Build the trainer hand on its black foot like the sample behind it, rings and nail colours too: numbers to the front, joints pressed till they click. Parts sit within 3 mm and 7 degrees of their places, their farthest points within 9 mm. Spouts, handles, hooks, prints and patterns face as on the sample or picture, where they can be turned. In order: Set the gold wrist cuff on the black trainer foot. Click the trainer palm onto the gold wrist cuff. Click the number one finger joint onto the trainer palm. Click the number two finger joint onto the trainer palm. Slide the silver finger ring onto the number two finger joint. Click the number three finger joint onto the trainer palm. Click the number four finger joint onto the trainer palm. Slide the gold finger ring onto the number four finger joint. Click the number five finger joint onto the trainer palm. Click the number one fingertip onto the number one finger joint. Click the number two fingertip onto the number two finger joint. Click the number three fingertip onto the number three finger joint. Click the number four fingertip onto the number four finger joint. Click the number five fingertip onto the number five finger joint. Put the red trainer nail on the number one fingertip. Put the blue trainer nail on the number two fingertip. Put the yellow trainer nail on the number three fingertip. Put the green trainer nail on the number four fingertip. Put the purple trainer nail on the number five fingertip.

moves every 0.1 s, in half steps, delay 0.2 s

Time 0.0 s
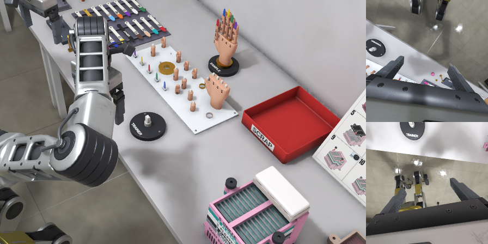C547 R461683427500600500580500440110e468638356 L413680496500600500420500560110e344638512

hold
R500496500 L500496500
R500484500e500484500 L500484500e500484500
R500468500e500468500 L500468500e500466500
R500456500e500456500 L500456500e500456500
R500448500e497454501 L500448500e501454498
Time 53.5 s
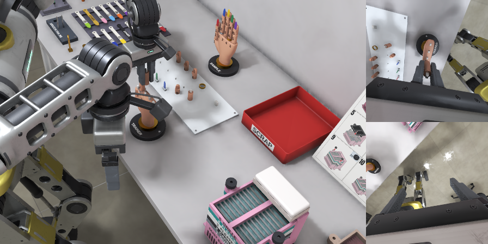C547 R477656368500600500510500400110e429610315 L485699472500600500416500446016e454630536

L500530500
L500528500
L502530501
L502534501
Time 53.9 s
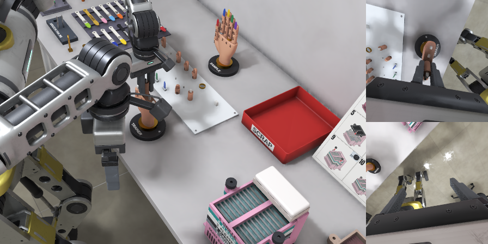C547 R477656368500600500510500400110e429610315 L485707472500600500416500446016e456634535

L500530500
hold
hold
L500522500
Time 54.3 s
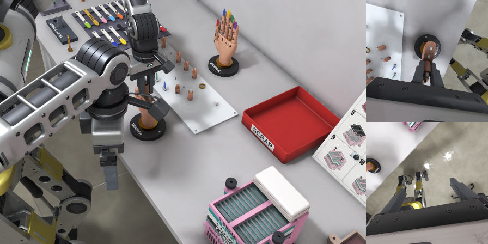C547 R477656368500600500510500401110e429610315 L485709472501600500416501446016e457635535

L500514500
L500506500
L500498500
L500496500
hold
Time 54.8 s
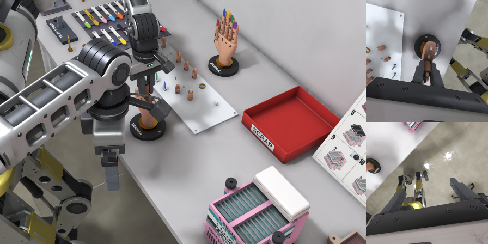C547 R477656368500600500510500400110e429610315 L485709472500600500416500446016e456635535

hold
L500496500502500501516
hold
hold
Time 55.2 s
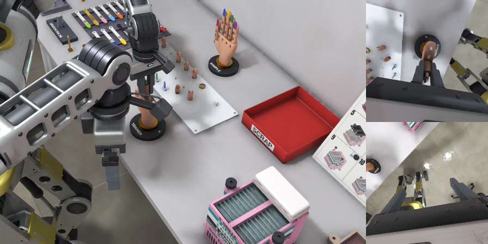C547 R477656368500600500510500400110e429610315 L485709472500600500416500446018e456635535

hold
L500496500e498490499
L500484500
L501464503
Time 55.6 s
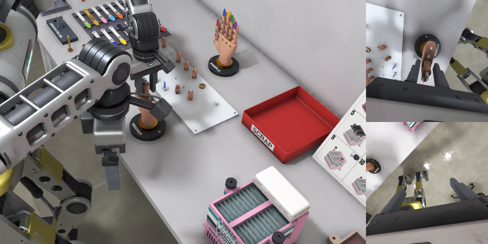C547 R477656368500600500510500400110e429610315 L485708472500600500416500446032e457634535

L501440506
L499428526
L501432556
L501454585
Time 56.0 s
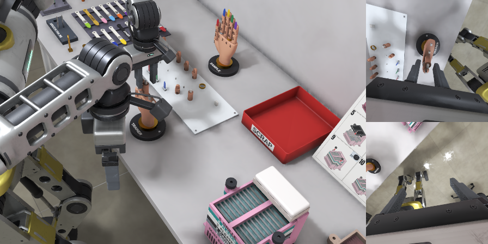C547 R477656368500600500510500400110e429610315 L485698473500600500416500446032e455631536

L502482602
L500508608500500500500e428524553
L501526607
L502538602
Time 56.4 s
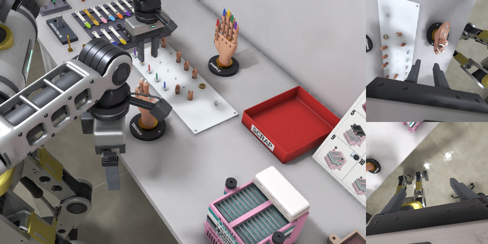C547 R477656368500600500510500400110e429610315 L486691491500600500416500446032e442631546

L501548599
L499552598
L501554597
L502556595
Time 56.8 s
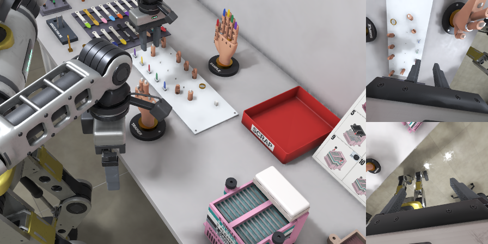C547 R477656368500600500510500400110e429610315 L486699513500600500416500446032e429638554

L502556595
L502554595
L501554597
L501552589e489510502
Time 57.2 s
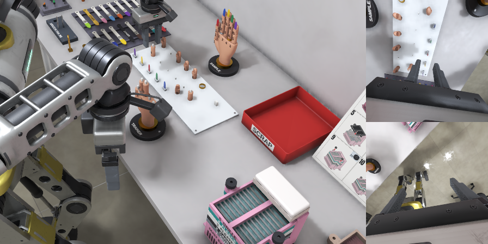C547 R477656368500600500510500400110e429610315 L486711534500600500416500446032e420645558

L500546579e497504501
L502534562
L501522542
L500512522
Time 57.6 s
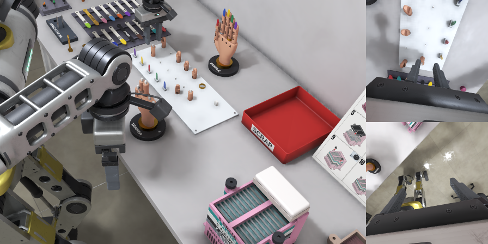C547 R477656368500600500510500400110e429609315 L486722552500600500416500446032e417648559

L500504507
hold
hold
L500508500
L501518498
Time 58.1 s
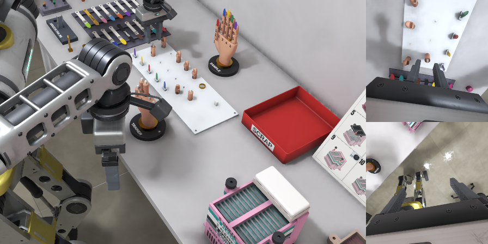C547 R477656368500600500510500400110e429609315 L486724557500600500416500446032e417648559

L501534498500502500500
L498544499
L498548499
L500542500
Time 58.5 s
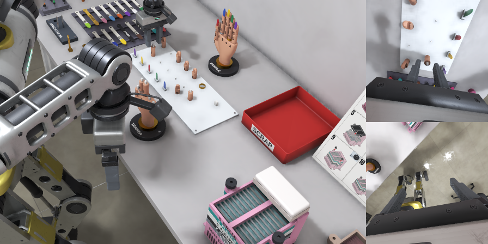C547 R477656368500600500510500400110e430609315 L486729556500600500416500446032e419649558

L500532500
L500522500
hold
hold
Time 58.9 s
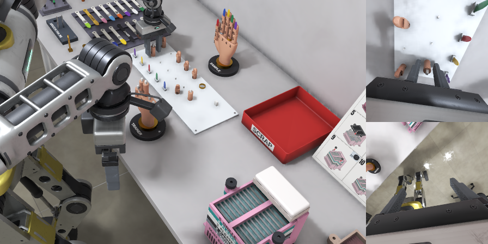C547 R477656368500600500510500400110e430609315 L486737556500600500416500447032e421651558

L500500500
L500500500500500500468
hold
hold
hold
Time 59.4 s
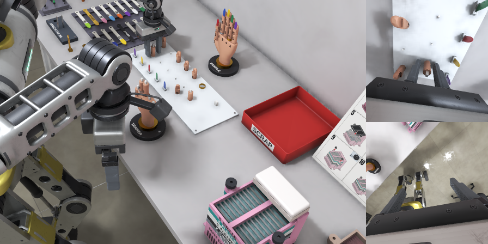C547 R477656368500600500510500400110e430609315 L486738556500600500415500447020e422651558

L500494500
L500484500
L501470488
L502456468
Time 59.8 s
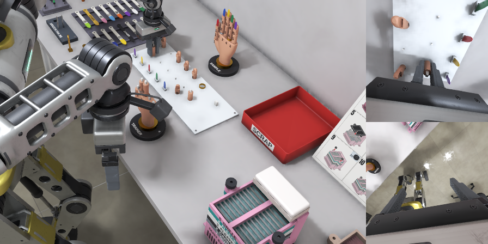C547 R477656368500600500510500400110e430609315 L486737556500600500415500447016e421651558

L503450442
L501450419e501484498
L503452406e512480496
L503452401
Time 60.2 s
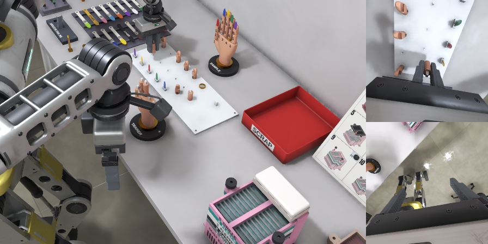C547 R477656368500600500510500400110e430609315 L487728547500600500416500447016e419650558

L502454400
L502454400
L503452401
L503452401500498500500
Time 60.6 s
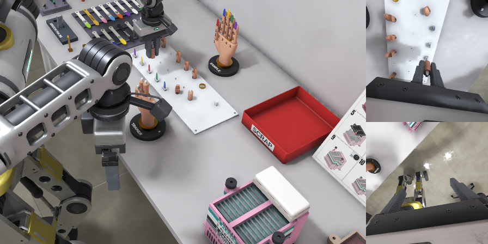C547 R477656368500600500510500400110e429610315 L487718526500600500415500447016e423646557

L503454401e553466475
L502454403e557464468
L502452403e558464464
L502452400e559464458
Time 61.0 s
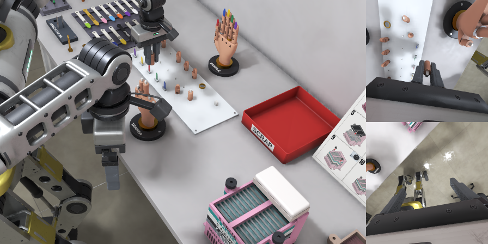C547 R477656368500600500510500400110e429610315 L488707505500600501416501446016e433640553

L502452400e559464451
L503454401e557464447
L503458408e552466443
L502464417e544468445
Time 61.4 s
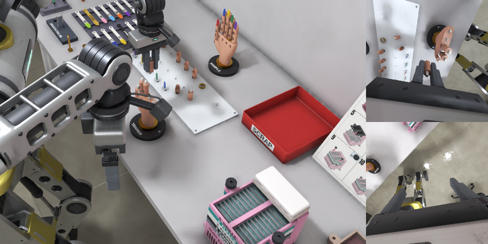C547 R477656368500600500510500400110e429610315 L488697484500600501416501446016e446632544

L501480438
L501504467
L501516488
hold
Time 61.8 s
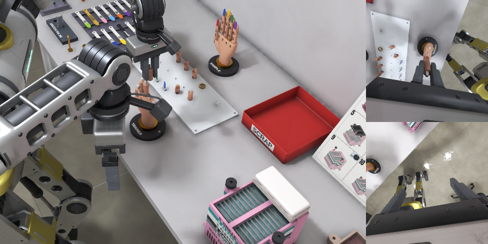C547 R477656368500600500510500400110e429610315 L488691468500600501416501446016e456626532

hold
hold
L500512500
L500526500
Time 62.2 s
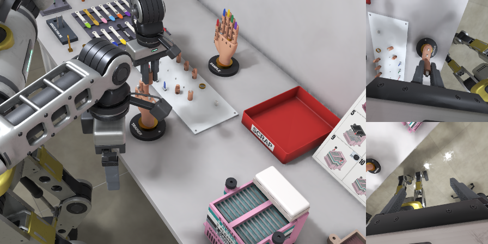C547 R477656368500600500510500400110e429610315 L488693467500600501416500446016e457627531

L500546500
L502556501
L500552500
L500540500
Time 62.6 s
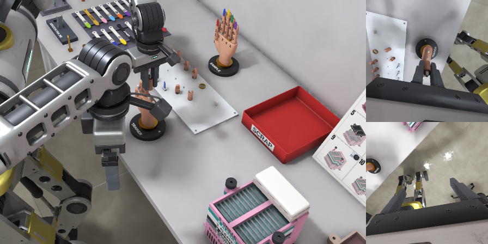C547 R477656368500600500510500400110e429610315 L488700467500600501416500446016e458629531

L500532500
L500528500
L499536502499500502500
L500536500
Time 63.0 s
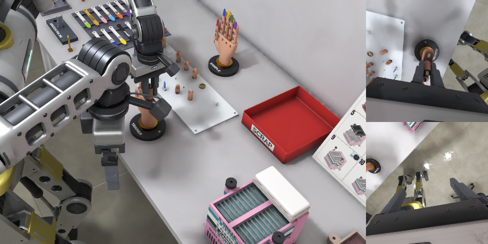C547 R477656368500600500510500401110e429610315 L488707467501600501416501446016e460633531

L500530500
hold
hold
L500522500
L500514500
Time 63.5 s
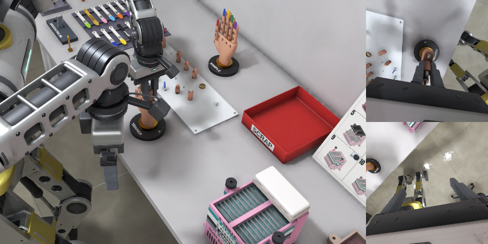C547 R477656368500600500510500401110e430610315 L488709467500600500416500446016e460634531

L500506500
L500498500
L500496500
hold
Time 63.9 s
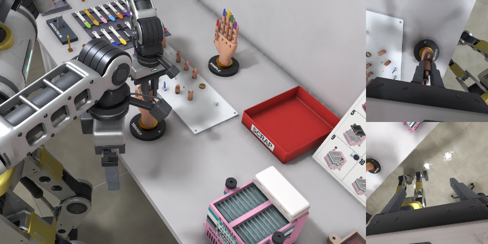C547 R477656368500600500510500400110e429610315 L488709468500600500416500446016e460634531

hold
L500496500500500500516
hold
hold
hold
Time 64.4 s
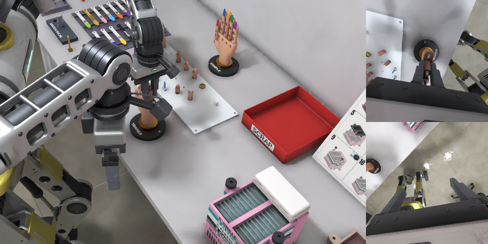C547 R477656368500600500510500400110e429610315 L488708467500600500416500446020e460634531

L500496500
L500484500e497484498
L502462501
L502438501
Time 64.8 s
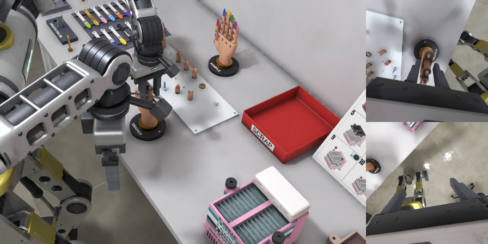C547 R477656368500600500510500400110e429610315 L488708468500600500416500446032e460634531

L513428516
L533432541
L552458563
L563494575
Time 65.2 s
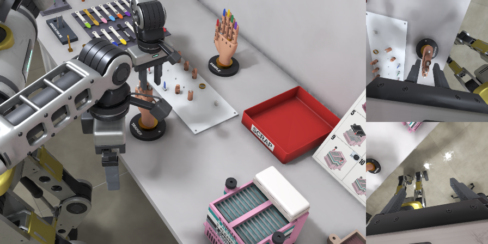C547 R477656368500600500510500400110e429610315 L489696469500600500416500446032e457628532

L564530577
L559556573
L555570568501500498503
L552576563e508534503
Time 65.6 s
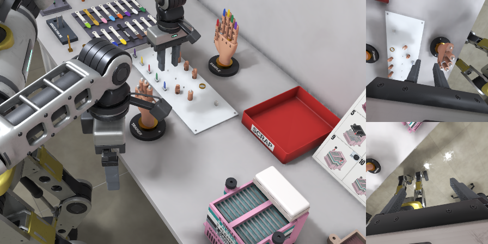C547 R477656368500600500510500400110e429610315 L502693484499600500416499446032e454631537

L551580560e511532498
L551578560
L551578560
L551578560
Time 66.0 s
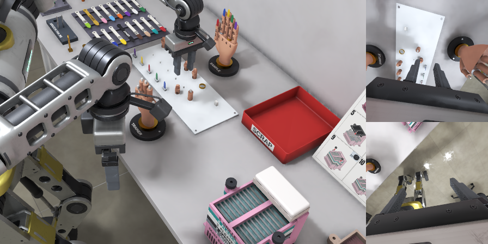C547 R477656368500600500510500400110e429610315 L513709497500600500416500446035e455639537

L549572557
L543564550
L534550539
L522534524
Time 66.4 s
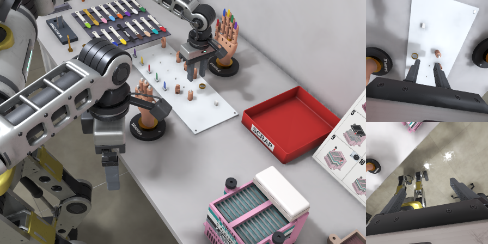C547 R477656368500600500510500400110e429610315 L524725511500600500416500446035e460648534

L514518512
hold
hold
hold
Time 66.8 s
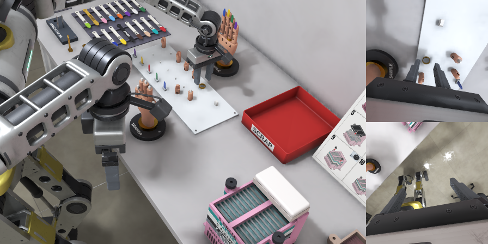C547 R477656368500600500510500400110e429610315 L529734517500600500416500446035e463654531

L500506500
L500512500
L500520500
L500526500
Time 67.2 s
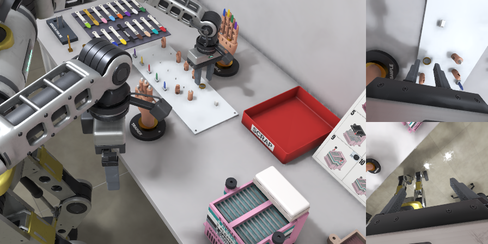C547 R477656368500600500510500400110e429610315 L529734517500600500416500446035e463655530

L500524500
L500516500
L500508500
hold
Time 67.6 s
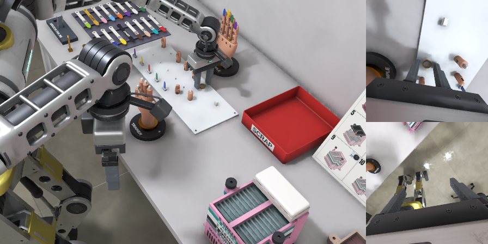C547 R477656368500600500510500400110e429610315 L529739517500600500416500446035e463657529

hold
L500500500500498500482
hold
hold
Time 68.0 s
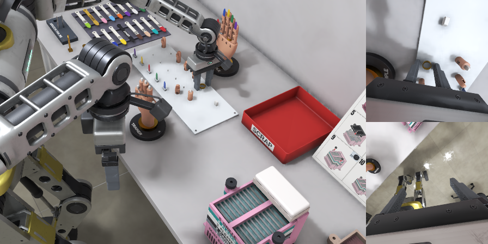C547 R477656368500600500510500400110e429610315 L529740517500600500416500446035e464658529

hold
L500498500
L500488500
L498474499
L488456485
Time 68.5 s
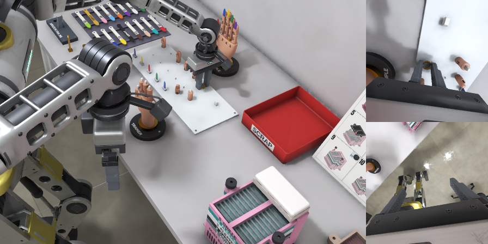C547 R477656368500600500510500400110e429610315 L529739517500600500416500445021e464658529

L473444468
L460432452
L452428442
L447426438e478448519
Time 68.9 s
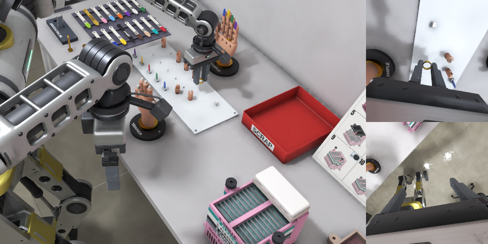C547 R477656368500600500510500400110e429610315 L526729512501600500416501445021e461652533

L446426437
L447426436499500502500
L447428436
L445432435
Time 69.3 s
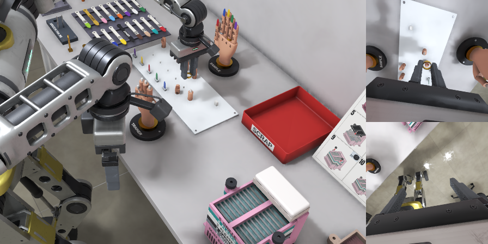C547 R477656368500600500510500400110e430610315 L514713499501600500416501445021e456642537

L443436431
L440448424
L438460423e506466480
L440474428
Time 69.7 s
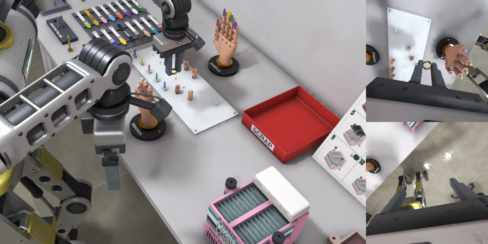C547 R477656368500600500510500400110e429610315 L502699485501600500416501445021e454634537

L447484438
L463492454
L477498470
L488500485
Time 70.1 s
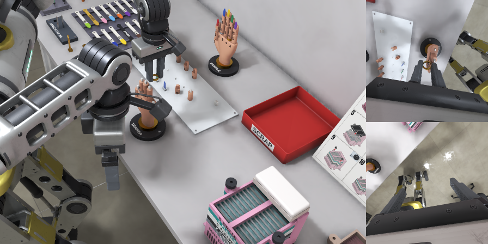C547 R477656368500600500510500400110e429610315 L490694470501600500416501445021e456628533

hold
hold
hold
L502512501
L502522501500502500500
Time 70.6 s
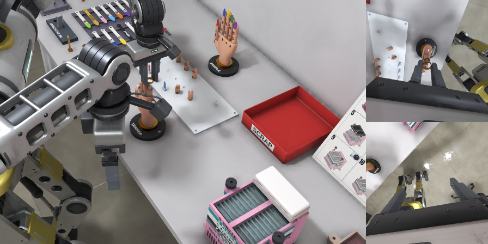C547 R477656368500600500510500400110e429610315 L488694467500600500416500445021e457627531

L500528500
L500528500
L500530500
L500532500
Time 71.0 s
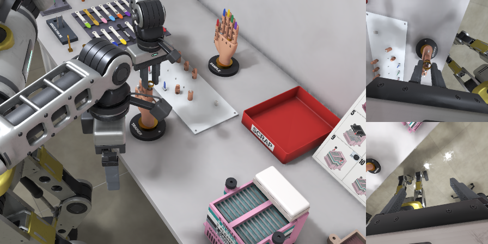C547 R477656368500600500510500400110e429610315 L488698468500600500416500446021e458630531

L500538500
L500542500
L500536500
L500524500e505504496
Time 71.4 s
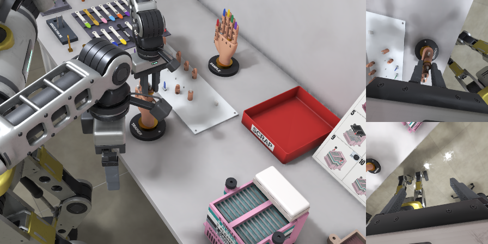C547 R477656368500600500510500400110e429610315 L488705468500600500416500446021e459633531

L500512500
hold
hold
L500500500500500500514
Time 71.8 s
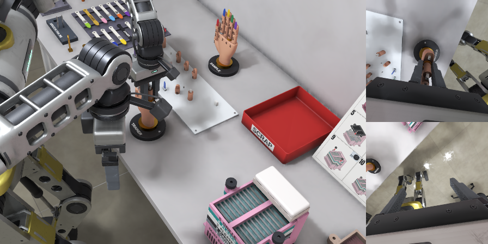C547 R477656368500600500510500400110e429610315 L488710468500600500416500446021e460634531

hold
hold
hold
L500498500
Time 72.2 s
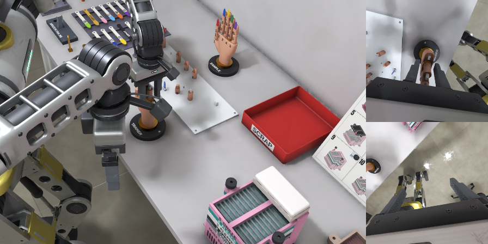C547 R477656368500600500510500400110e429610315 L488710468500600500416500446035e460634531

L500488500
L500474500
L500452500
L502434501500496500500
L509430508500480500500
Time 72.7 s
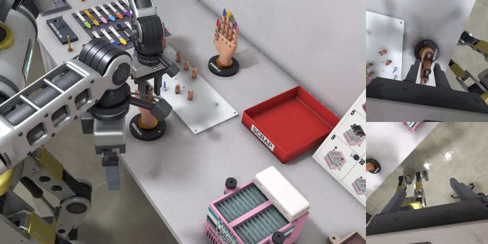C547 R477656368500600500510500400110e429610315 L488706467500600500416500446035e460633531

L517442518499460502500
L522464524499438502500
L523486527500424500500e488484504
L526500529500420500500
